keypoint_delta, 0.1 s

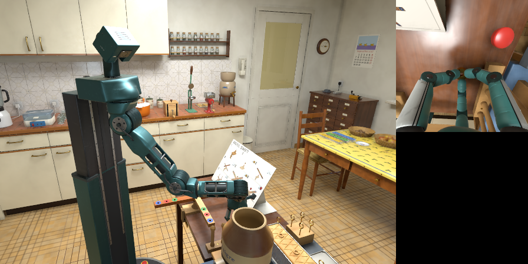R 183 780 912, 0 100 0, -10 0 -100, 12, tips 0 -13 150, 13 7 150, -13 8 150. Base. Camera 1599, 0 34 94, 100 0 0

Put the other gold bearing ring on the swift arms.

R473466521501500487499500512t500516490i478487485m523487484 B500500500
